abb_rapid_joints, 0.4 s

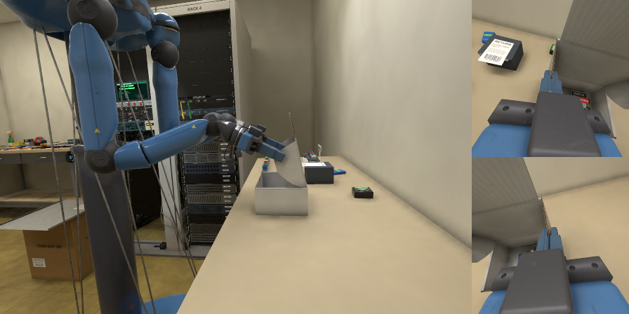R joints -25 -9 118 -32 -54 34, 545 -103 181, 89 -5 -45, -6 -100 0, 6. L joints -25 -8 117 -31 -53 34, 549 98 180, 89 4 -45, 5 -100 1, 2. Torso joints 763. Base. Camera 545 -863 304, -17 97 -16, 99 16 -6
T_ROB_R: MoveAbsJ [-24.9,-8.7,118.0,-31.5,-53.7,33.7], vmax, fine, tool0;
T_ROB_R: g_MoveTo 6.0;
T_ROB_L: MoveAbsJ [-25.2,-8.2,117.2,-31.3,-52.8,34.0], vmax, fine, tool0;
T_ROB_L: g_MoveTo 2.0;
Set_torso [762.9];
Set_base [0.0,0.0,0.0];

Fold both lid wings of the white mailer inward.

T_ROB_R: MoveAbsJ [-29.8,-15.7,107.5,-70.3,-35.4,74.3], vmax, fine, tool0;
T_ROB_R: g_MoveTo 0.1;
T_ROB_L: MoveAbsJ [-30.1,-15.3,107.1,-70.2,-34.8,74.4], vmax, fine, tool0;
T_ROB_L: g_MoveTo 0.0;
Set_base [0.0,0.1,0.0];
